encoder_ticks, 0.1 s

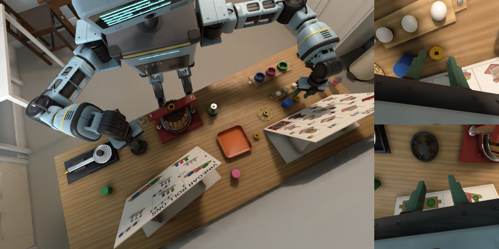R joints 119 39 -79 108 -85 101 -140, 477 -169 175, 1 0 -100, -48 88 0, 42. L joints 100 95 -83 89 91 -79 -25, 367 650 47, 1 1 -100, 33 95 1, 42. Torso joints 398. Base. Camera 706 65 851, -36 -1 -93, 19 98 -9
3403,2496,1146,3278,1076,3192,459,42,3181,3125,1102,3056,3087,1153,1763,42,398,0,0,2048

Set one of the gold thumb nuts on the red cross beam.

3403,2497,1146,3278,1076,3192,459,42,3158,3116,1084,3048,3090,1194,1763,42,398,0,0,2048
